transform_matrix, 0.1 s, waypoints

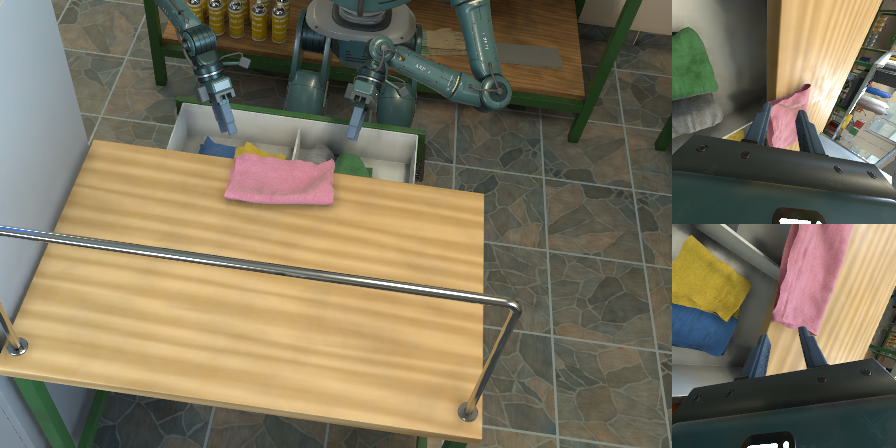R 457 -269 881, 45 37 -81, 63 52 58, 40. L 418 22 874, 75 -17 -64, 63 -13 76, 35. Base. Camera 1728 38 2210, -61 -1 -79, -11 99 7
right matrix: -0.634 0.627 0.453 0.457 0.773 0.518 0.366 -0.269 -0.005 0.582 -0.813 0.881; gripper: 0.040
left matrix: 0.215 0.631 0.746 0.418 0.977 -0.133 -0.169 0.022 -0.007 0.764 -0.645 0.874; gripper: 0.035
base: 0.000 0.000 0.000

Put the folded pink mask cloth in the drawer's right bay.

right matrix: -0.726 0.579 0.370 0.469 0.687 0.630 0.362 -0.261 -0.024 0.517 -0.856 0.879
left matrix: 0.220 0.630 0.744 0.423 0.975 -0.136 -0.173 0.045 -0.008 0.764 -0.645 0.880
base: 0.001 0.000 0.000
